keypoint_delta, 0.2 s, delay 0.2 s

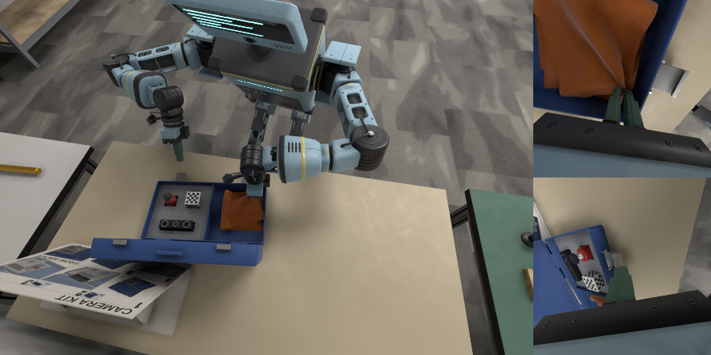R -334 744 509, -2 86 -51, 4 51 86, 0. L -57 796 389, 0 100 0, 5 0 100, 7. Base. Camera 823, -3 87 49, 100 3 0

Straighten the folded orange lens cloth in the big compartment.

R500500500 L499502501502501504501501495 B500500500
